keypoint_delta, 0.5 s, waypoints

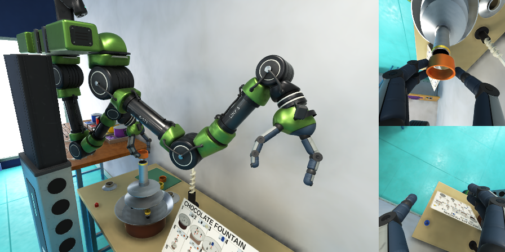R 208 217 421, -31 85 -42, -93 -19 32, 97, tips 0 -58 146, 12 56 147, -12 56 147. L -215 402 929, 33 90 -29, 65 1 76, 45, tips 0 31 145, 12 -32 146, -12 -31 147. Base. Camera 810, 1 28 96, 100 -2 0

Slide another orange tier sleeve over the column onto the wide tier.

R500499501503502499495500502t500499500i500501500m500501500 L501571497490501487508501510t500488497i500510498m500510497 B500500500
